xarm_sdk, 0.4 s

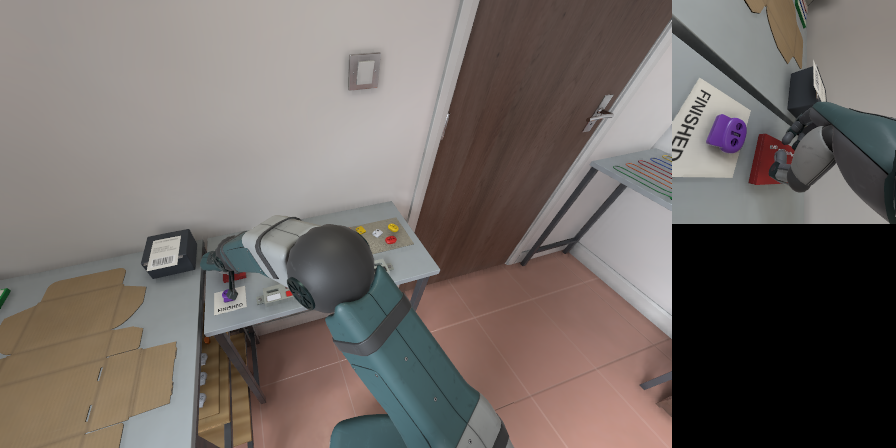R 467 554 28, 44 -4 -90, 9 100 0, 5, tips 18 32 107, 18 61 108, 6 43 74. Base. Head 7 44. Camera 21 183 683, 71 9 -69, 12 -99 0
arm.set_servo_cartesian([467.3, 554.2, 28.3, -179.7, 26.1, 175.0])
arm.set_gripper_position(41)
arm.move_thumb(17.5, 32.4, 106.6)
arm.move_index(18.1, 61.0, 107.8)
arm.move_middle(6.4, 43.0, 74.0)
base.move(0.0, 0.0, 0.0)
head.move(7.1, 43.9)

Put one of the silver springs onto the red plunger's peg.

arm.set_servo_cartesian([466.4, 556.8, 25.1, -179.7, 26.1, 174.8])
arm.set_gripper_position(43)
arm.move_thumb(17.6, 32.5, 106.6)
arm.move_index(18.1, 60.8, 107.7)
arm.move_middle(6.4, 43.5, 73.4)
